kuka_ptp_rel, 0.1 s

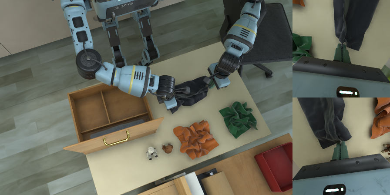R joints 113 10 -97 71 90 -73 -28, 576 3 857, 5 14 -99, 100 -1 5, 2. L joints 117 42 -103 89 94 -71 -45, 564 228 859, 4 -12 -99, -100 1 -4, 2. Torso joints 404. Base. Camera 902 -242 2017, -31 13 -94, 35 94 1

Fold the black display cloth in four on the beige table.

R: PTP_REL {A1 -0.35, A2 -1.21, A3 -0.85, A4 -3.08, A5 1.40, A6 0.47, A7 -2.06}
R: GRIP(0.2)
L: PTP_REL {A1 -0.83, A2 -0.84, A3 -0.10, A4 -1.83, A5 0.16, A6 0.41, A7 -1.03}
L: GRIP(0.0)
